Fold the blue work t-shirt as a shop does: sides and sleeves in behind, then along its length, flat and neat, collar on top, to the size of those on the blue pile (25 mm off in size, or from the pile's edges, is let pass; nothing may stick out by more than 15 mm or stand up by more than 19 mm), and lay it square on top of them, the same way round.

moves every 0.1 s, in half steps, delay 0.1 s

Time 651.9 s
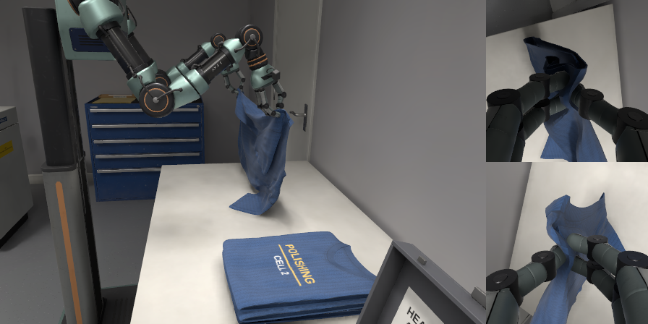C518 R526547522540591507423538448000t500493645i512508646m488507646e438537502 L495547663540591507591461484000t500508645i512495646m488495646e406537647

hold
hold
hold
hold
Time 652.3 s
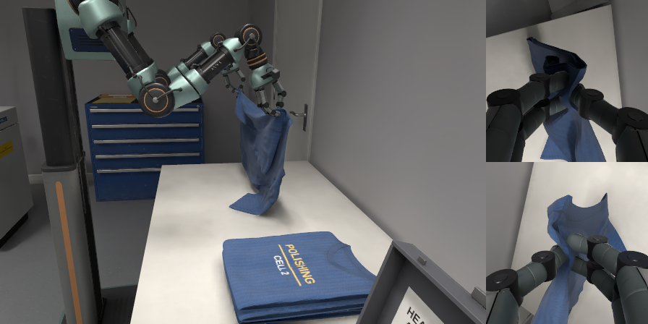C518 R526547522540591507423538449000t500493645i512508646m488507646e438537502 L495547663540591508591461484000t500508645i512495646m488495646e406537647

hold
hold
hold
hold
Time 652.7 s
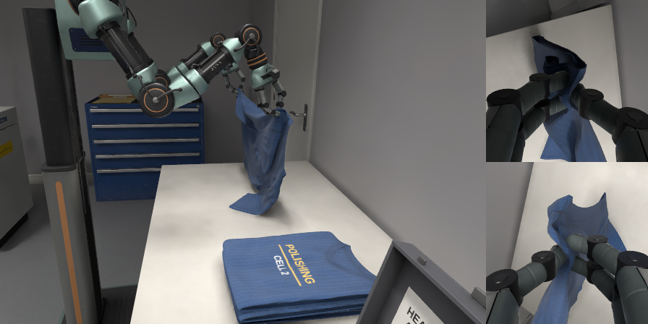C518 R526547522540591507423538449000t500493645i512508646m488507646e438537502 L495547663540591507591461484000t500508645i512495646m488495646e406537647

hold
R499498499 L500498500
R506500500 L513500502499500499500
R513504502502502496500 L525502504499498496500
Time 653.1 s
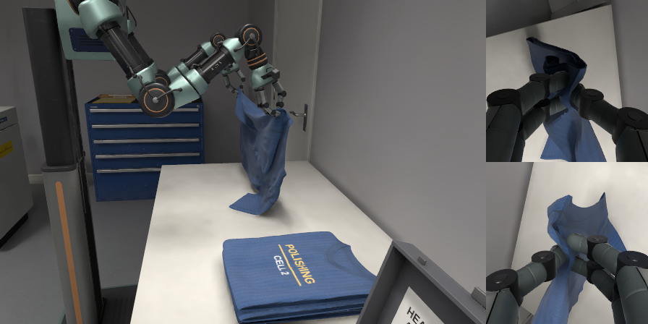C518 R526547522540591507423538449000t500493645i512508646m488507646e438537502 L495547663540591507591461484000t500508645i512495646m488495646e406537647

R517508503 L531506507499496496500
R518510502502502496500 L531508507499496496500
R518510502502502496500 L531510507499496496500
R517510503502502496500 L530512505500496494500
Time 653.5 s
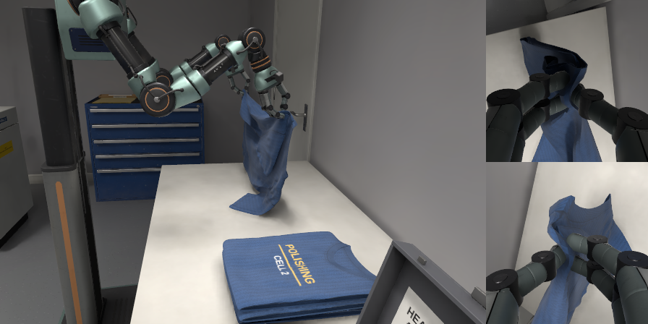C518 R531549523543590508423541450000t500493645i512508646m488507646e439537503 L503549665542590507590459487000t500508645i512495646m488495646e410535646

R517512503502502496500 L528514504500496494500
R520516503502502496500 L530518505500496494500
R521522502502502496500 L530520505500498494500
R521524502502502496500 L530522505499498496500
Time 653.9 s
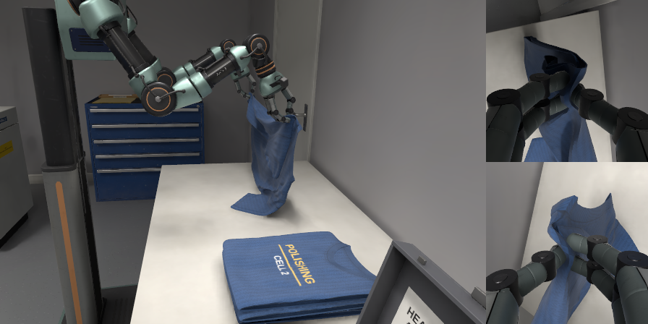C518 R535552524545589508424543452000t500493645i512507646m488507646e439537504 L509552666545589508589456489000t500508645i512495646m488495646e412534645

R520526503503502494500 L530526505499498496500
R520526503503502494500 L528526504500498494500
R520530503502502496500 L527528505500498494500
R523528504502502496500 L527526505500498494500
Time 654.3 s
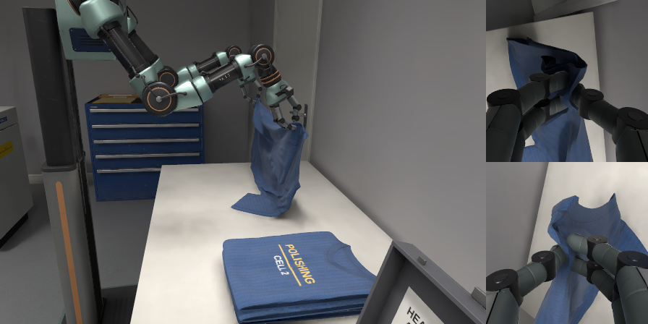C518 R540559525548588509424546454000t500493645i512507646m488507646e439537505 L516559667547588508588453491000t500508645i512495646m488495646e415533644

R523528504502502496500 L527528505500498494500
R523526504502502496500 L527528505499496496500
R523526504502502496500 L527528505
R523528504 L527528505499498496500
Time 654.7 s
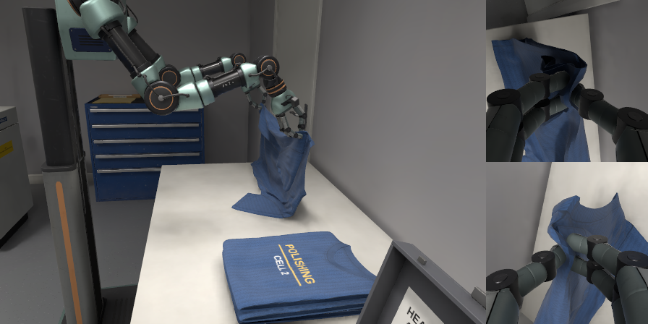C518 R546565526550586509425548455000t500493645i512507646m488507646e440536506 L523565668550586509587451493000t500508645i512495646m488495646e418531643

R523530504500502497500 L525528504499498496500
R523530504502502496500 L525530504499498496500
R523530504503502497500 L525530504499498496500
R523530504503502497500 L523530504500498497500
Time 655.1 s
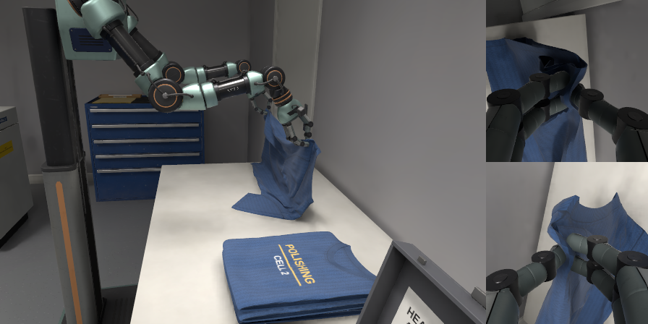C518 R552572527552585509425550456000t500493645i512507646m488507646e443534508 L530572669551585509586449495000t500508645i512495646m488495646e422527643

R513518502 L513516502500498497500
hold
L494498500
hold
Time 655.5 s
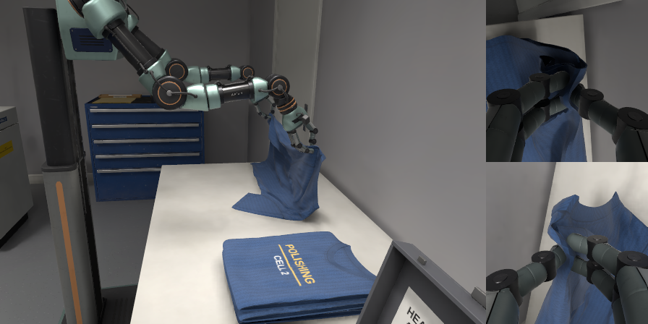C518 R555577527552585510425551458000t500493645i512507646m488507646e445532509 L534577670553585509585448496000t500508645i512495646m488495646e425524643

hold
hold
hold
hold
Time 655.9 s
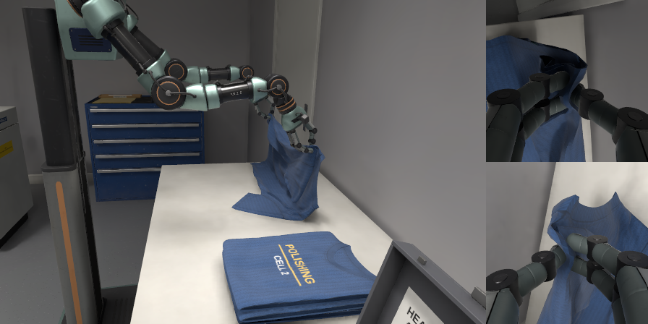C518 R555577527553585510425551458000t500493645i512507646m488507646e445532509 L533577670553585509585447496000t500508645i512495646m488495646e425524643

R497496500
hold
hold
hold
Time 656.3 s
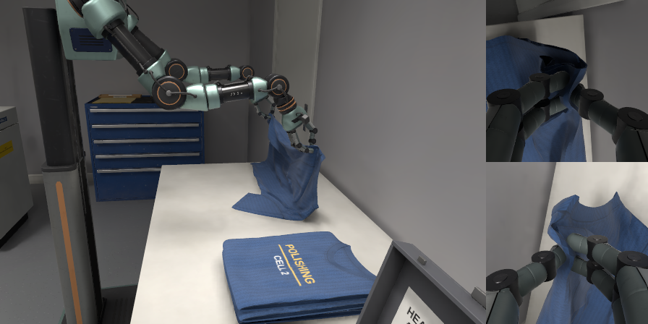C518 R555577527553585509425551458000t500493645i512507646m488507646e445532509 L533577670553585509585447496000t500508645i512495646m488495646e425524643

hold
hold
hold
R494508500 L496506498
R493520498 L494518500
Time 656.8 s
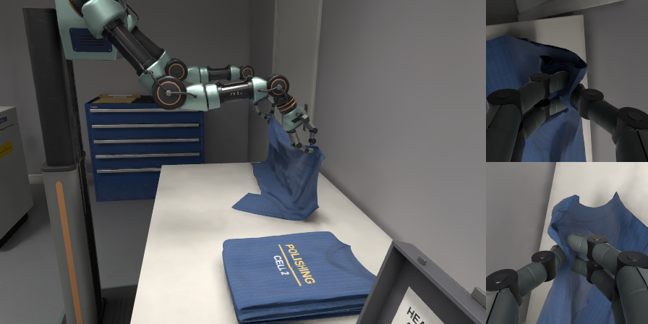C518 R555577527553585510425551458000t500493645i512507646m488507646e445532509 L533577670553585509585447496000t500508645i512495646m488495646e425524643

R489526497 L493524498500498500500
R486522497 L492522500
R484522498499500501500 L489524497499500501500
R483522497 L487522498
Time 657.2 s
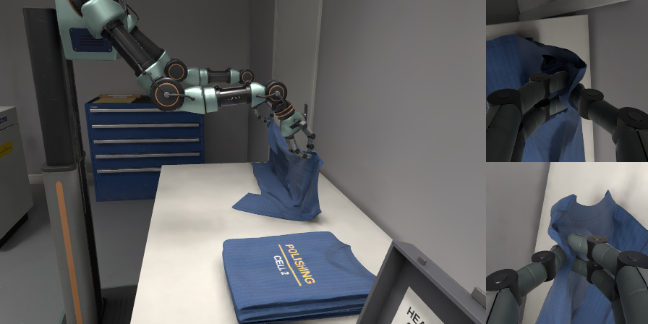C518 R553582527552585510425551458000t500493645i512507646m488507646e443534508 L533582670552585509585448497000t500508645i512495646m488495646e425525642

R480522497 L484520498
R477522496 L480522497
R472522496 L476522495
R466524493 L470522495501500499500
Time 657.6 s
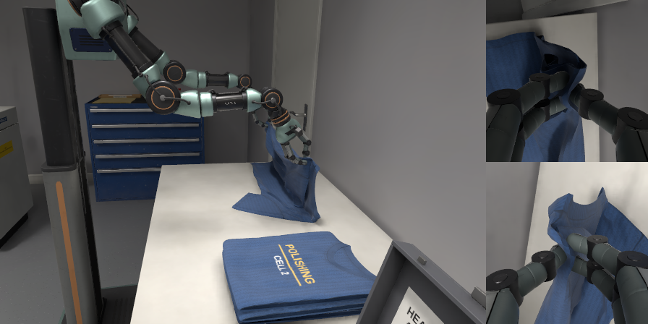C518 R550588526552585509425550457000t500493645i512507646m488507646e440536508 L530588669552585509585448497000t500508645i512495646m488495646e423526642

R463522493 L466522496
R463522493499498499500 L465522495
R463522493 L463522493
R463522493 L463522493
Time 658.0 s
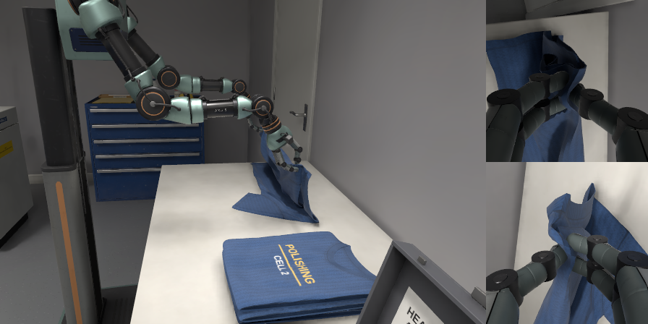C518 R542594525552585509425550456000t500493645i512507646m488507646e431541506 L523594668552585509585448496000t500508645i512495646m488495646e415534641

R461524493 L462524495
R465520495 L468520495
R477512496 L477512496
R490502498500498497500
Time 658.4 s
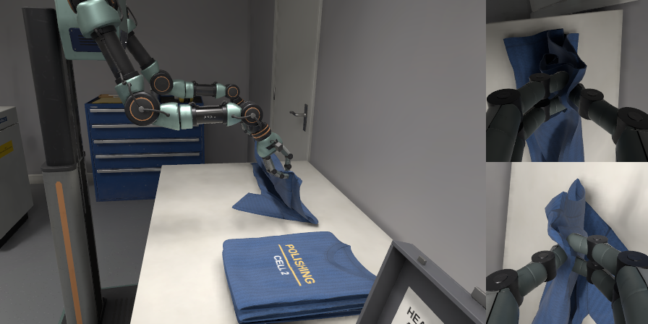C518 R535598524552585509425550456000t500493645i512507646m488507646e426544504 L516599667552585509585448496000t500508645i512495646m488495646e409537640

hold
R500498500500500500500
L499498499
R497498500
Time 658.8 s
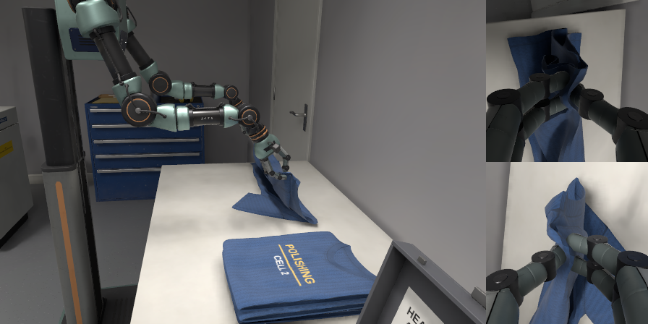C518 R534599524553584509426551456000t500493645i512507646m488507646e424544504 L515599667552585509585448496000t500508645i512495646m488495646e408538640

hold
hold
hold
hold
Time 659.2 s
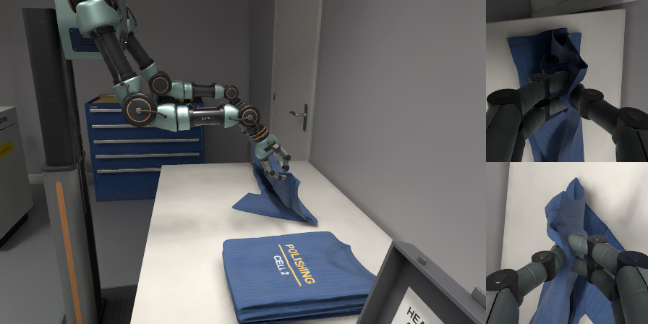C518 R534599524553584509426551456000t500493645i512507646m488507646e424544504 L515599667552585509585448496000t500508645i512495646m488495646e408538640

hold
R483508497 L484508498500500497500
R469518493500500497500 L470518495502500496500
R461522493 L463522493
R462520495500498494500 L463520493502500496500
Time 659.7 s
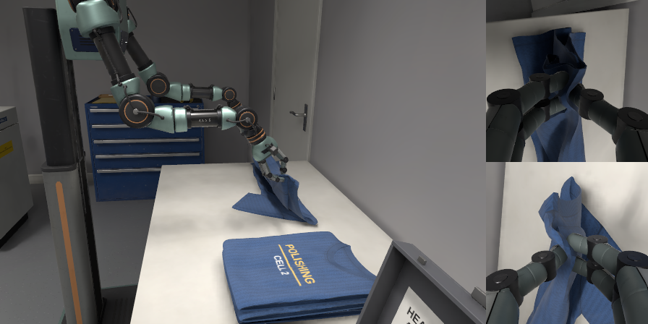C518 R531602523553584509426551456000t500493645i512507646m488507646e421545503 L513602666553584510585447496000t500508645i512495646m488495646e405540640

R465522495 L465522495
R465522495500500497500 L466522496500500497500
R463522493500500497500 L468522495499500496500
R463522493500498497500 L468522495
